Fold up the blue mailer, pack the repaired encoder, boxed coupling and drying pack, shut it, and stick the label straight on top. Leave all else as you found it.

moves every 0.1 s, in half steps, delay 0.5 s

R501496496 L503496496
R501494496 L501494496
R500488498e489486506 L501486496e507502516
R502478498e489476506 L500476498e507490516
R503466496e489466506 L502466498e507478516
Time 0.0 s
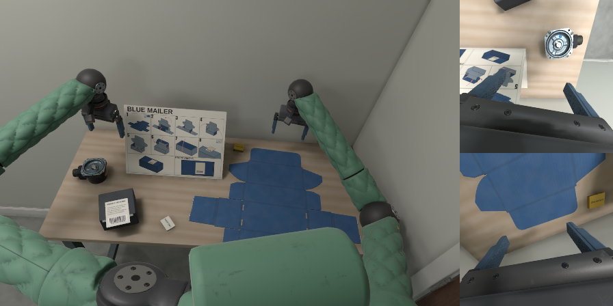C548 R572721473500600500403500524110e634714374 L400707452500600500403500524110e338668342

R503458496e491458507 L503456496e507470516
R501448496e488452508 L503448496e507468516
R501442496e488448510 L501442496e507468516
R500444498e488450510 L500444498e507468517
R502452498e488454508 L500452498e507470516
R502458498e489456506 L502456498e507470516
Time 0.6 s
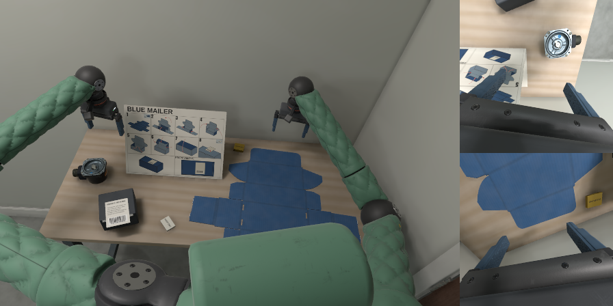C548 R572717473500600500403500524110e634711374 L400704452500600500403500524110e338664342

R501460496e489458506 L503460496e507470516
R501458496e489456506 L503456496e507470516
R501456496e489454506 L501454496e507470516
R503454496e489452506 L501454496e507468516
R503452496e488450508 L501452496e507466516
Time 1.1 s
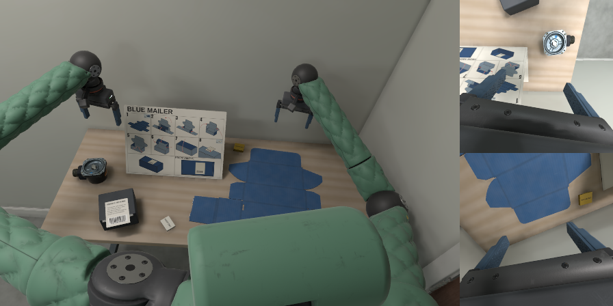C548 R572705473500600500403500524110e634699374 L400692452500600500403500524110e338653342

R503454496e488452508 L503452496e507466516
R500452498e486452508 L502452498e507468517
R500450498e486450508 L502450498e509466518
R500448498e488448508 L500448498e507464516
R503454496e488452508 L501452496e507468516
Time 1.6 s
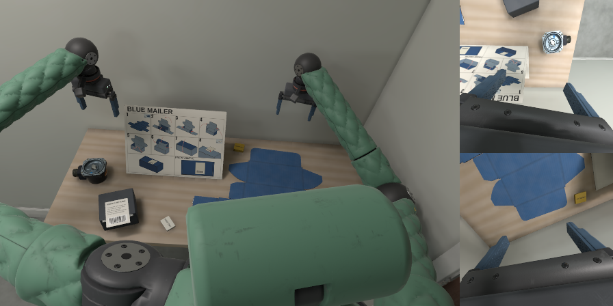C548 R572694473500600500403500524110e634689374 L400681452500600500403500524110e338643342

R503454496e488454508 L501452496e507470516
R501458496e486456508 L503456496e507472517
R501456496e486456508 L503456496e507472517
R501458496e486454508 L503458496e507472517
R503454496e488452508 L501454496e507468516
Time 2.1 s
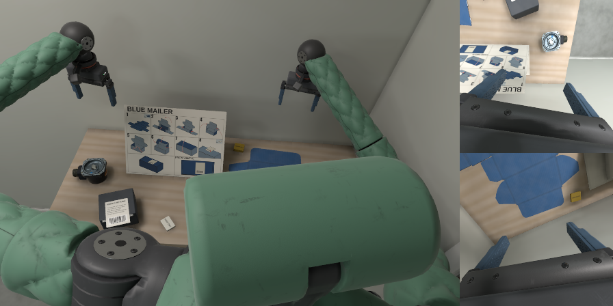C548 R572683473500600500403500524110e634677374 L400669452500600500403500524110e338631342

R503456496e488452508 L501454496e507468517
R503454496e488452508 L503452496e509470518
R501454496e486452508 L503454496e509470518
R501456496e486454508 L503458496e509468518
R501466496e487458506 L501464496e507470516
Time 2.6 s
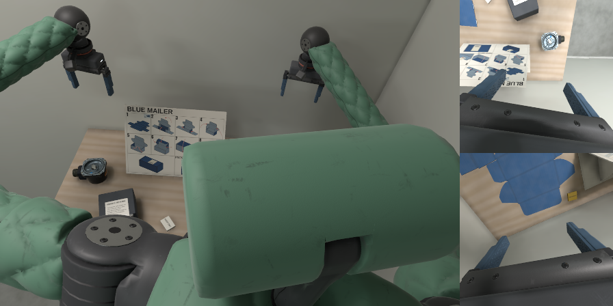C548 R572673473500600500403500524110e634667374 L400660452500600500403500524110e338620342

R502474498e487466506 L501472496e507480517
Re486478508 Le509494518
R501494496 L502494498
hold
hold
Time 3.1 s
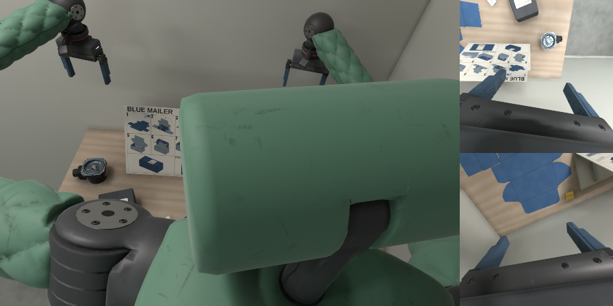C548 R572661473500600500403500524110e635656374 L400648452500600500403500524110e338609342

hold
hold
B500501500
R503496496 B498505499
B496511498
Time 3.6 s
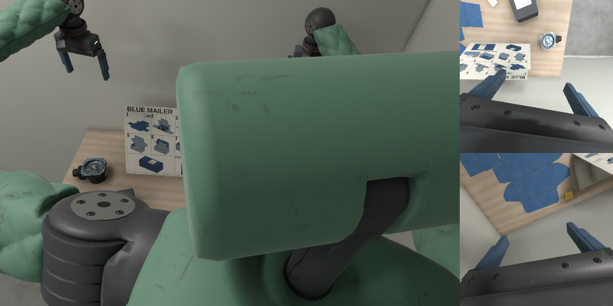C548 R572659473500600500403500524110e635652373 L400645452500600500403500524110e338605342

B495517496
B493522495
B491527494
B490532494
B488537493
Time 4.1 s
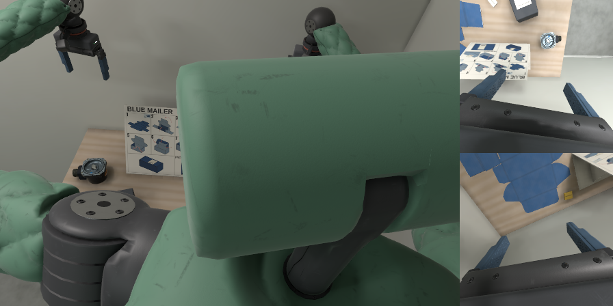C548 R572659473500600500403500524110e634652373 L400645452500600500403500524110e337605342

B487539492
B486543491
B486546490
B485546490
L502496496 B485548490
